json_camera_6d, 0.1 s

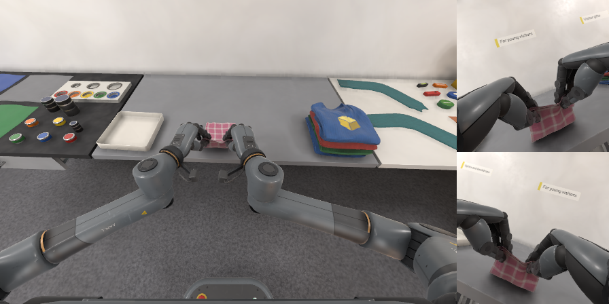R -3 -40 591, -38 1 92, 3 -100 2, 0, tips 15 39 124, 24 50 125, 6 51 126, -13 47 121. L -72 -44 595, 43 2 90, -4 100 0, 0, tips 17 -36 124, 24 -51 125, 6 -51 126, -13 -48 121. Base. Head 0 50. Camera 1294, 0 -64 -77
{"right": {"position": [-0.003, -0.040, 0.591], "rotation": [-0.924, -0.038, -0.381, 0.032, -0.999, 0.021], "gripper": 0.000, "thumb": [0.015, 0.039, 0.124], "index": [0.024, 0.050, 0.125], "middle": [0.006, 0.051, 0.126], "ring": [-0.013, 0.047, 0.121]}, "left": {"position": [-0.072, -0.044, 0.595], "rotation": [0.901, 0.038, -0.433, -0.044, 0.999, -0.004], "gripper": 0.000, "thumb": [0.017, -0.036, 0.124], "index": [0.024, -0.051, 0.125], "middle": [0.006, -0.051, 0.126], "ring": [-0.013, -0.048, 0.121]}, "base": [0.000, 0.000, 0.000], "head": [0.001, 0.873]}

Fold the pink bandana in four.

{"right": {"position": [-0.003, -0.054, 0.594], "rotation": [-0.924, -0.077, -0.375, 0.032, -0.992, 0.126], "gripper": 0.000, "thumb": [0.022, 0.077, 0.104], "index": [0.022, 0.027, 0.113], "middle": [0.006, 0.037, 0.118], "ring": [-0.012, 0.048, 0.121]}, "left": {"position": [-0.073, -0.057, 0.599], "rotation": [0.903, -0.017, -0.429, -0.037, 0.992, -0.118], "gripper": 0.000, "thumb": [0.022, -0.074, 0.104], "index": [0.022, -0.028, 0.113], "middle": [0.006, -0.036, 0.118], "ring": [-0.013, -0.048, 0.121]}, "base": [0.000, 0.000, 0.000], "head": [0.001, 0.871]}
